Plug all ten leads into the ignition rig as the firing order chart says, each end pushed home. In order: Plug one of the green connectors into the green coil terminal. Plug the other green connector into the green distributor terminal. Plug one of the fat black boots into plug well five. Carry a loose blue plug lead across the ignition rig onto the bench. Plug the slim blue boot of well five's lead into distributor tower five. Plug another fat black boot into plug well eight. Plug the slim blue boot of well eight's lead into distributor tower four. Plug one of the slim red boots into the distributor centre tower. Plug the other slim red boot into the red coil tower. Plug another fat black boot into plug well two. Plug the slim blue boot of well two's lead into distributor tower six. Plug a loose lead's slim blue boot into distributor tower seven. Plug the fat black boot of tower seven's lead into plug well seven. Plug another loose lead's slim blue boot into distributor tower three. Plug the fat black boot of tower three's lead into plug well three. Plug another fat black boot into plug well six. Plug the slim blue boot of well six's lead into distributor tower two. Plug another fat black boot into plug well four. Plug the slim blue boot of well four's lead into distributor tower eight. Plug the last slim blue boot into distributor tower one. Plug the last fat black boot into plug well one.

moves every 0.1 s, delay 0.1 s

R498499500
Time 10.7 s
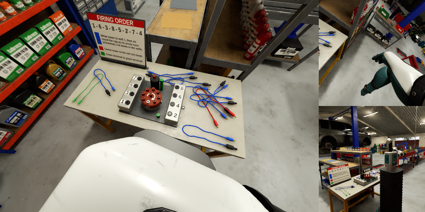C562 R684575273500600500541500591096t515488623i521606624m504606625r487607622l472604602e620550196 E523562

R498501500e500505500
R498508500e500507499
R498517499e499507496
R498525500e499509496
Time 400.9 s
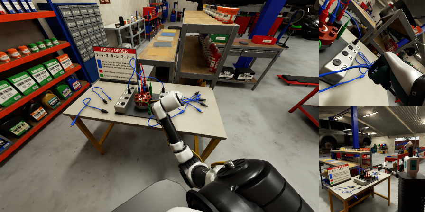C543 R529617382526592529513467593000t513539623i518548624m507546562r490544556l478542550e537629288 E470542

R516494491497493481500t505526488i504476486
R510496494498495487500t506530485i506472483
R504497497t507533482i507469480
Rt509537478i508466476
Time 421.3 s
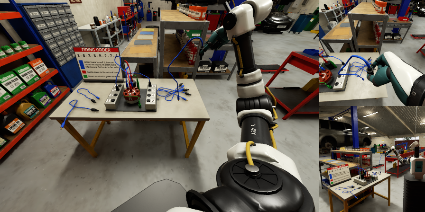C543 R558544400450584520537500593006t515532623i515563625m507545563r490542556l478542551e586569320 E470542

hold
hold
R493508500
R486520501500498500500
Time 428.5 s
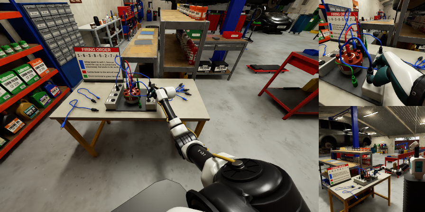C543 R484629418438577515500480598006t515532623i515563625m507545563r490543556l478542551e533615310 E470542

hold
R499497499503500497500
R499495498506500495500
R498495497507500493500
R498495497507500492500
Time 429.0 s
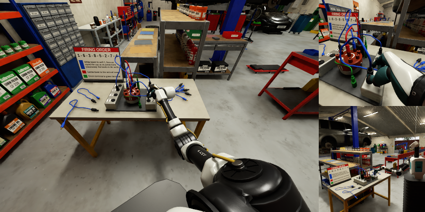C543 R484629418441579519499476597006t515532623i515563625m507545563r490543556l478542551e532616309 E470542

R498495497507500493500
R498496497507500493500
hold
R499499499
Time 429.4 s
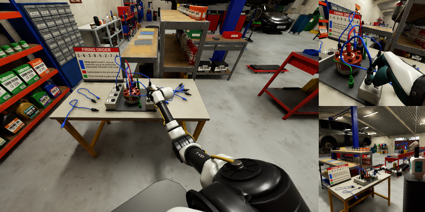C543 R484628418450582526496467594006t515532623i515563625m507545563r490543556l478542551e530617307 E470542

R500502499
R500503499
R500503498
R499502498t505538481i510455471
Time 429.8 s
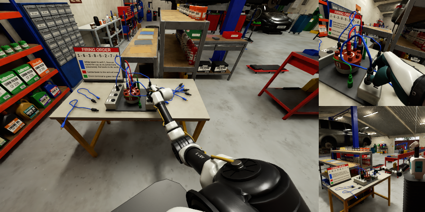C543 R484629418450582527496467594006t515532623i515563625m507545563r490543556l478542551e530618307 E470542

hold
hold
R500498499
hold
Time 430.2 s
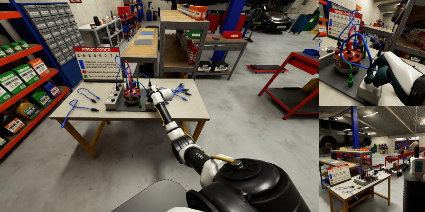C543 R484630418450582527496467594006t515532624i515562625m507545563r490543556l478542551e530618306 E470542

hold
R499501498501505500500
R499504498501509500500
R498508497501510500500
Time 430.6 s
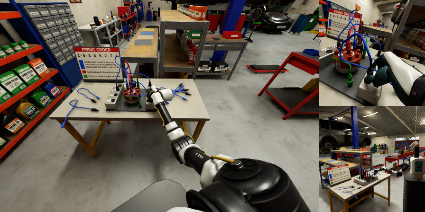C543 R484631418451582529500466594006t515532624i515562625m507545563r490543556l478542551e528619305 E470542

R500510497500509499500
R500514496500508499500
R501518497500509499500
R500521497499510499500i510456473
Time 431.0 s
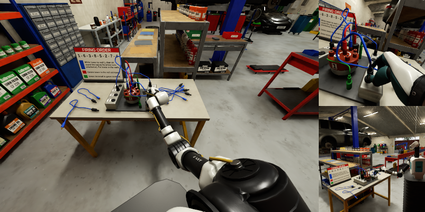C543 R484632418455581537511464593006t515532623i516563625m507545563r490543556l478542551e525621303 E470542

R499523498498511499500t506540478i508457475
R498523499497511499500
R498522500496511498500
R498514501496507499500
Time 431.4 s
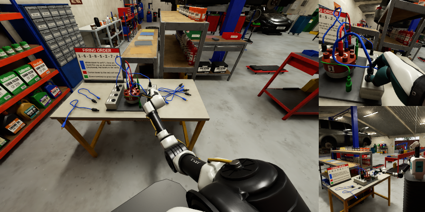C543 R484635418460581544524463590005t511534622i517565625m507545563r490543556l478542551e520621301 E470542

R499503500496504499500
R500500501
R500498501497500500500
Rt513537480i508454474
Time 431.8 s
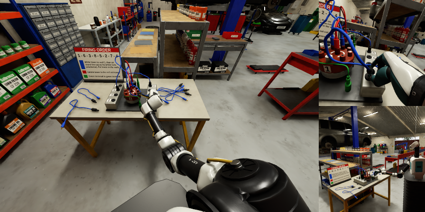C543 R484635418463582544529465589004t509535622i517565625m507545563r490543556l478542551e519621300 E470542

hold
R499500499
hold
hold
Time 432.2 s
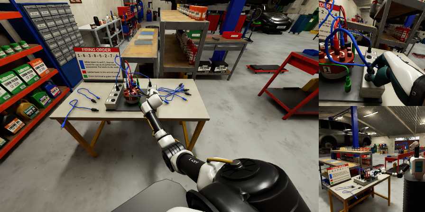C543 R484634418463582543528466590005t510535622i516566625m507545563r490543556l478542551e519620300 E470542

hold
hold
hold
hold
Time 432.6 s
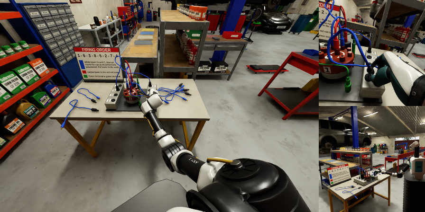C543 R484634418463582543528466590005t511535622i516566625m507545563r490543556l478542551e519620300 E470542

R499497498
R499493498
R499490499t512537480
R499488499499500501500
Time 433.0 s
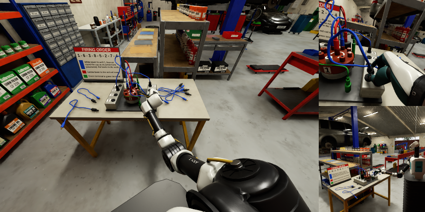C543 R484633418463582543528466590005t513535622i515566625m507545563r490543556l478542551e519620300 E470542

R500490499495499503500
R501493500491498505500t504536480
R502495501488498507500t500535481i511453473
R501496501488498508500t497534482
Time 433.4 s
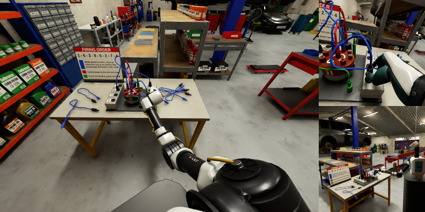C543 R484630418457583535528476593003t523537622i515566626m507545563r490543556l478542551e520618304 E470542

R501496500488497508500
R500495499488497507500
R500495500488497507500t496534482i510452472
R500496500488497508500
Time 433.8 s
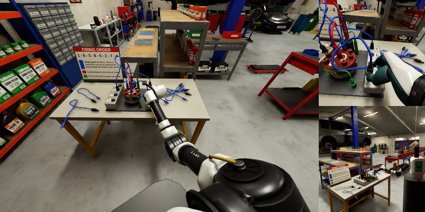C543 R484629417447583519527495596004t522536623i515566626m507545563r490543556l478542551e523614310 E470542

R501496500487497508500
R501496500488497507500
R501496500488497507500
R500497500489498507500
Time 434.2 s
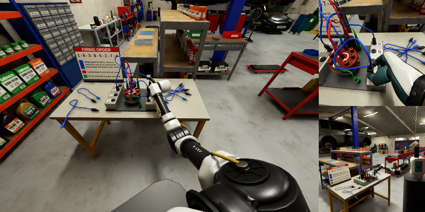C543 R484629417437578503522514596004t517536623i515567626m507545563r490543556l478542551e526608316 E470542

R500496500493499505500t500534481i510451471
R500498499497499502500
hold
R500498498
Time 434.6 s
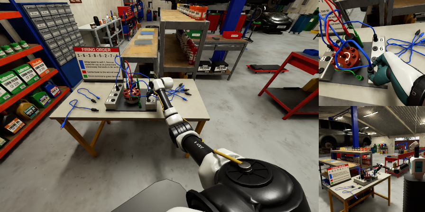C543 R483628417433574495519524595004t511536622i515566626m507545563r490543556l478542551e527606318 E470542

hold
Rt511533483
hold
hold
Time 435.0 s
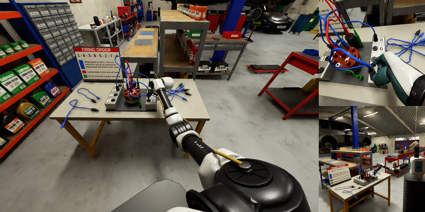C543 R484628417433574495519524595003t505537621i516566626m507545563r490543556l478542551e527606318 E470542

hold
Rt514533483
hold
hold
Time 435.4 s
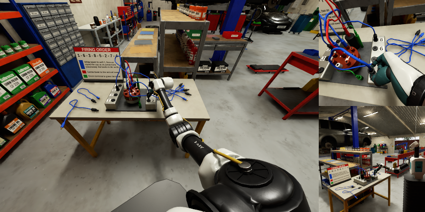C543 R484628417433574495519524595003t507537622i516566626m507545563r490543556l478542551e527606318 E470542

hold
hold
hold
Rt512534482
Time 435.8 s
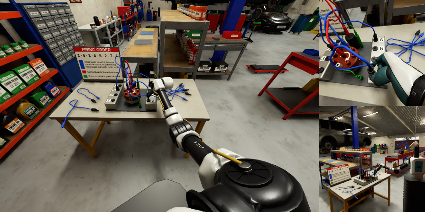C543 R484628417433574495519524595004t510536622i516566626m507545563r490543556l478542551e527606318 E470542

hold
hold
hold
hold
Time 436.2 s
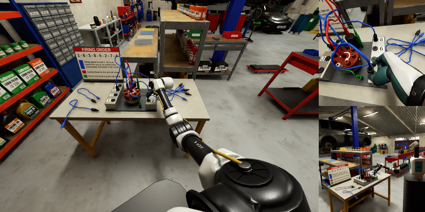C543 R484628417433574495519524595005t515536623i516566626m507545563r490543556l478542551e527606318 E470542

hold
hold
Rt503535482i510452472
hold
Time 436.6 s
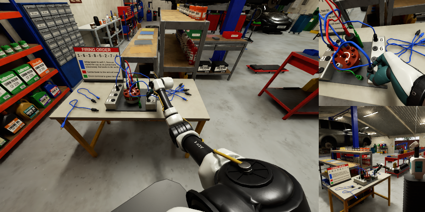C543 R484628417433574495519524595005t517535623i515566625m507545563r490543556l478542551e527606318 E470542

hold
hold
hold
hold
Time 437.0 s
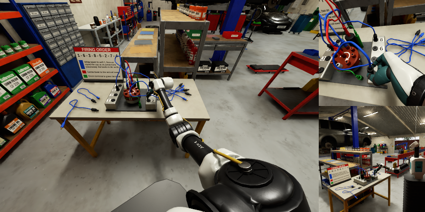C543 R484628417433574495519524595005t516535623i515566625m507545563r490543556l478542551e527606318 E470542

hold
R499498498502505498500
R499498497505510496500t502535482i510452471
R498498496506512496500
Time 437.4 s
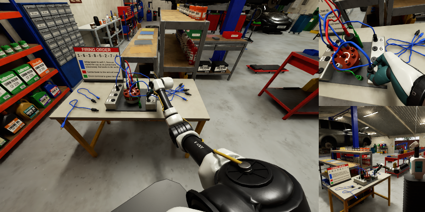C543 R484628417434575499524522595005t516535623i515566625m507545563r490543556l478542551e525608316 E470542

R498497496506512496500
R498497496506512496500
R499499496506512495500
R499499497506512495500
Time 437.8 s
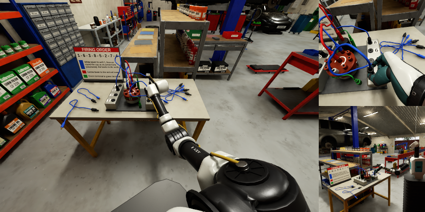C543 R483628417440578516541512591005t512535623i516566625m507545563r490543556l478542551e521612311 E470542

R498498497506512495500
R498499496505512496500
R498499496505511496500
R499499498504507497500
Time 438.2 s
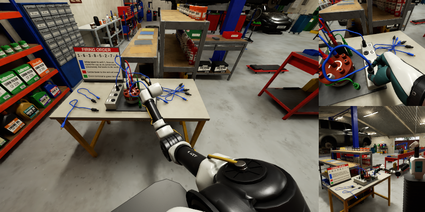C543 R484628417449580531556503583005t511535623i516566625m507545563r490543556l478542551e515614306 E470542

R499498499
hold
hold
R500498498
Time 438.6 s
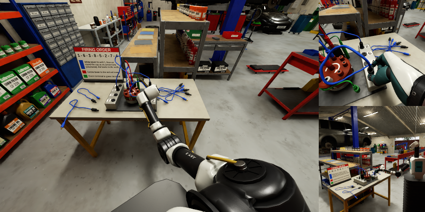C543 R483628417452580536559499581004t511535623i516566625m507545563r490543556l478542551e514614306 E470542

Rt508535482
hold
R500499499498500501500
R500500500495500504500
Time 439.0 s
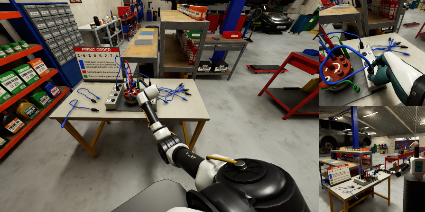C543 R483629417452580535559501581004t511535623i516566625m507545563r490543556l478542551e514614306 E470542

R500500501492500506500t509535482
R500500501491500507500
R500501500492500505500
R500502499496500503500
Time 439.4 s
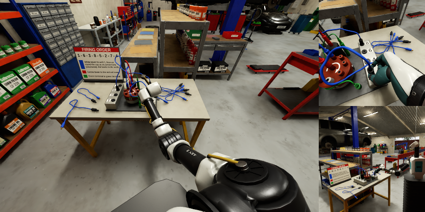C543 R483630417445579526559515580005t512535623i516566625m507545563r490543556l478542551e516612310 E470542

R499502499499500501500
R500503499
R500503499
R500503498
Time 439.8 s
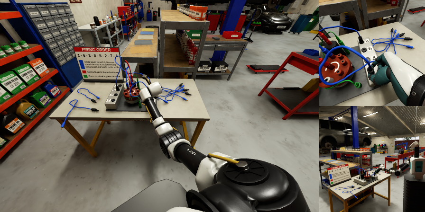C543 R483631418444579525558516580005t512535623i516566625m507545563r490543556l478542551e516612310 E470542

R500503498
R499503498
R499503498
hold
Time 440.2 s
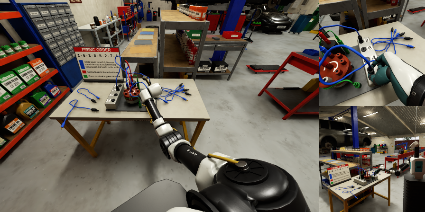C543 R483633418444579525558516580005t512535623i516566625m507545563r490543556l478542551e516612310 E470542

hold
hold
R499502499499497498500
R499504499498494497500
R499507498498493497500
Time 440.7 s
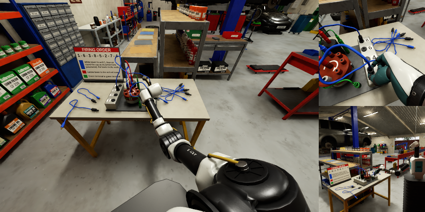C543 R483633418445580523556515582005t512535623i516566625m507545563r490543556l478542551e516612310 E470542

R500511497500493498500
R500511497501492499500
R501513496500491499500
R500516497499490500500
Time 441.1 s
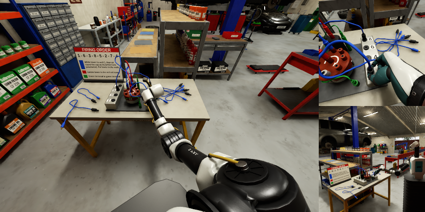C543 R484635418444581518547513587005t514535623i516565625m507545563r490543556l478542551e519612311 E470542

R500518498498489500500
R499516498498489499500
R499511497498490499500
R498508497498493499500
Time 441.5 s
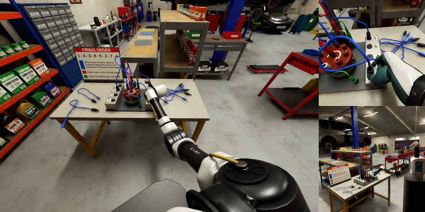C543 R484637418442581510534513593005t516534623i516565625m507545563r490543556l478542551e522612313 E470542

R498505498497496500500
R498502498
R498499498497500500500
Ri509454473
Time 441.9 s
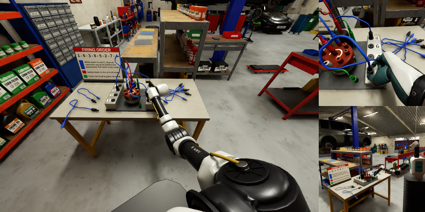C543 R484637418441581507531515594006t516534623i516565625m507545563r490543556l478542551e522610313 E470542

hold
hold
R499497498
R500495498500500500500t503529487i507463482
R500496498t501510497i502486496
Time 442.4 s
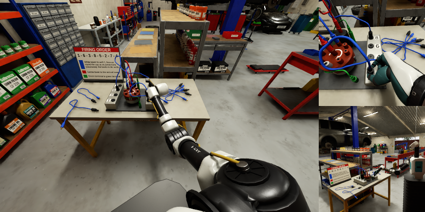C543 R484637417441581507532515594006t514534623i515565625m507545563r490543556l478542551e522610313 E470542

R500498498t500499500i500501500
Rt501497500i500504500
Rt501496500i500505500
Rt501490500i500507500m500499505r500498503l500498504
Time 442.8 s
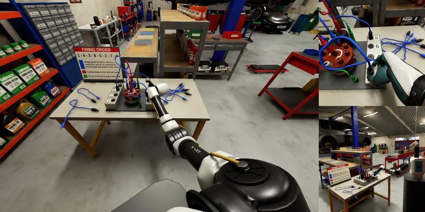C543 R484637417441581507532515594011t515530624i515569625m507545563r490543556l478542551e523611313 E470542

R500497499i500507500m500498507r500499503l500499503
R504490499t500494500i500502500m500498508r500498507l501498506
R509482498i500498500m499500506r500500504
R515473497m499501504r500500504l500500503
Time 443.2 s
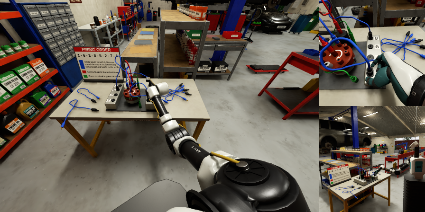C543 R486634417441581507532515594020t515522624i515573625m507543571r490541562l479539557e524610313 E470542

R518466496r500500502l500500502
R519462497m500500502r500500502l500500502
R517463497
R514469498r500499501
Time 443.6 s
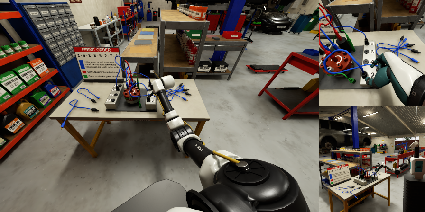C543 R493620416441581507532515594020t515522624i515572625m506543574r490541565l478539559e530609316 E470542

R509478498r500499501
R504487498
R501494498
hold
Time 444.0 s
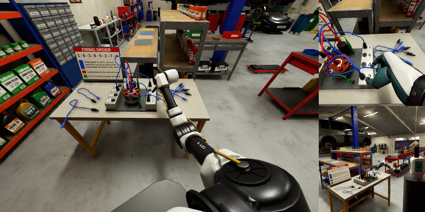C543 R496614416441581507532515594020t515522624i515572625m506543574r490540566l478539559e532607318 E470542

hold
R501490497500497499500t500502500i500498500
R503482494500493497500t501512498i501488498m500501498r500500499l501500499
R505477491501488496500t500504500i500496500m500501500r500500501l501500500
R506481488501485494500t501514497i501486497m500500498r500500498l500500498
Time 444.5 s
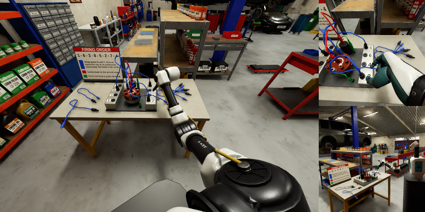C543 R497610414444583502524514596010t516529623i516564624m506544573r490540565l479539559e533605319 E470542

R507481487501483494500t499494501i499506501m500500501r500500501l500500501
R507481487501482494500m500500501
R507481486501482494500
R506481485501482494500t500496501
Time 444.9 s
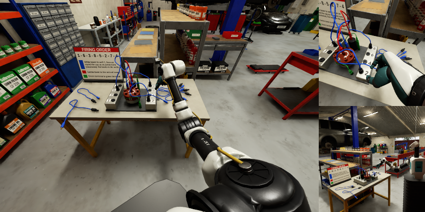C543 R500603409452587490501512599017t515524624i515569625m506544574r490540566l479539560e538602322 E470542

R506481485501482495500
R506482486501483495500
R505486488501486496500
R504489491501490497500
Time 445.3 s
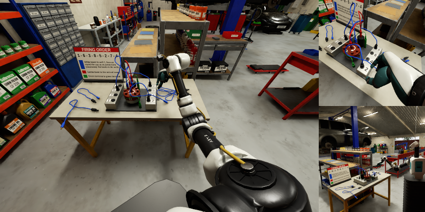C543 R503597403462591482479511597018t515523624i515570625m506544574r490540566l479539560e541598325 E470542

hold
hold
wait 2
Rt500499500i500502500
Rt500492502i499511502
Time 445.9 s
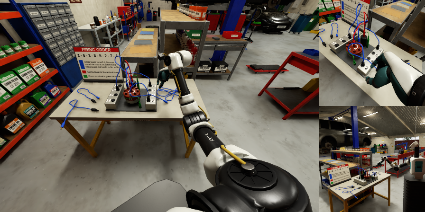C543 R503596402464591480475511596019t515523624i515571625m506544574r490540566l479539560e542597325 E470542

Rt500479502i499523502
Rt500470500i500530499
Rt501473497i501524496
hold
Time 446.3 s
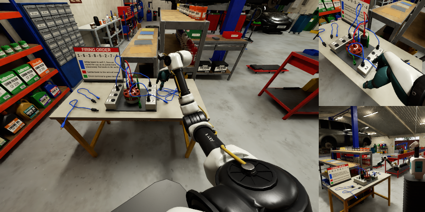C543 R503596402464591480475511596061t515495625i515600625m506544574r490540566l479539560e542597325 E470542

hold
Ri500503499
Rt500499500
hold
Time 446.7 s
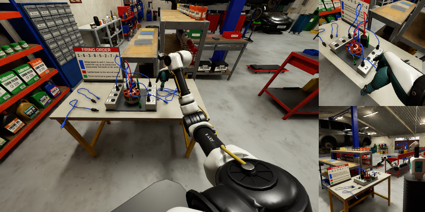C543 R503596402464591480475511596071t515488623i515605624m506544574r490540566l479539560e542597325 E470542

hold
B500499501
B500496504
B499491508
R501498499 B499485512
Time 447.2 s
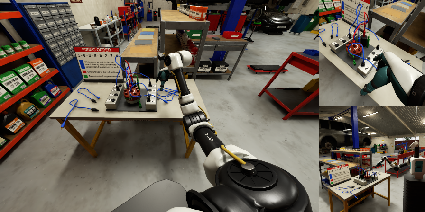C543 R504596403464591480475511596072t515488623i515605624m506544574r490540566l479539560e543597326 E470542

B499480516
B499476520
B498471523
B498467527
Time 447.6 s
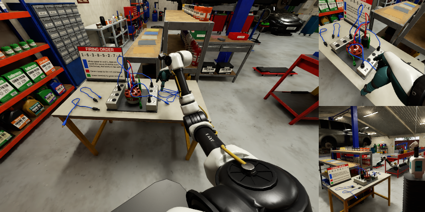C543 R504596403464591480475511596072t515488623i515605624m506544574r490540566l479539560e543597327 E470542

B498463531
B499460534
B499456536
B498454538
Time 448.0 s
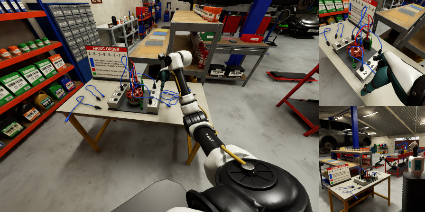C543 R504596403464591480475511596072t515488623i515605624m506544574r490540566l479539560e543597328 E470542

B498452540
B498449542
B499447543
B499447544
